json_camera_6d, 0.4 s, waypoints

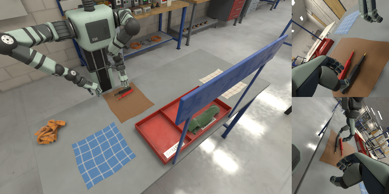R -338 -24 997, 1 69 72, 99 -10 9, 30, tips 13 18 104, 18 60 106, 3 61 105, -10 61 102. L -164 -81 1072, 0 70 72, -40 -66 64, 29, tips 13 -18 105, 18 -60 105, 4 -60 105, -10 -61 102. Base. Camera 770, -1 -69 -72
{"right": {"position": [-0.338, -0.024, 0.997], "rotation": [-0.132, -0.714, 0.688, 0.991, -0.099, 0.087], "gripper": 0.030, "thumb": [0.013, 0.018, 0.104], "index": [0.018, 0.060, 0.106], "middle": [0.003, 0.061, 0.105], "ring": [-0.010, 0.061, 0.102]}, "left": {"position": [-0.164, -0.081, 1.072], "rotation": [-0.915, 0.291, -0.280, -0.404, -0.655, 0.639], "gripper": 0.029, "thumb": [0.013, -0.018, 0.105], "index": [0.018, -0.060, 0.105], "middle": [0.004, -0.060, 0.105], "ring": [-0.010, -0.061, 0.102]}, "base": [0.000, 0.000, 0.000]}

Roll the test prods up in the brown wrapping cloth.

{"right": {"position": [-0.318, -0.034, 1.019], "rotation": [-0.349, -0.675, 0.651, 0.937, -0.255, 0.238], "gripper": 0.030, "thumb": [0.013, 0.018, 0.104], "index": [0.018, 0.061, 0.106], "middle": [0.003, 0.061, 0.105], "ring": [-0.010, 0.061, 0.102]}, "left": {"position": [-0.146, -0.106, 1.086], "rotation": [-0.999, -0.020, 0.026, 0.032, -0.719, 0.694], "gripper": 0.030, "thumb": [0.012, -0.018, 0.105], "index": [0.018, -0.060, 0.105], "middle": [0.004, -0.061, 0.105], "ring": [-0.010, -0.061, 0.102]}, "base": [0.000, 0.000, 0.000]}
